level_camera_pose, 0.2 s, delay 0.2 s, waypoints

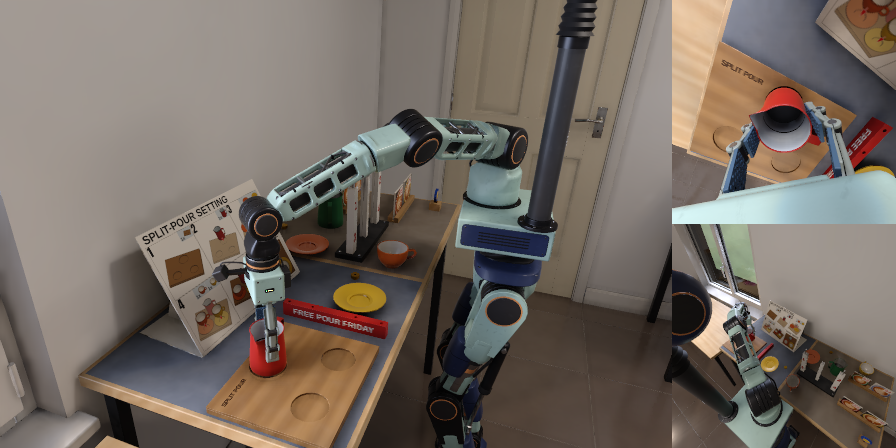R -137 651 830, -1 100 1, -36 -2 93, 72. Base. Camera 734, 0 42 91, 100 -1 0
R466663457499600501464498593072 B500500500

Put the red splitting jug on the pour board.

R466664457499600501464499593060
